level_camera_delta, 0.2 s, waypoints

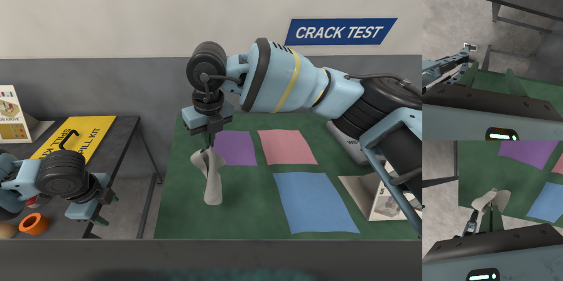R -8 323 304, -1 100 1, 88 0 48, 3. L -308 490 182, -1 100 0, -1 0 100, 60. Base. Head 0 46. Camera 641, 0 72 70, 100 0 0

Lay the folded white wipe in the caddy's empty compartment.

R513497499500482499497 L500500500500500500500 B500500500 E499500
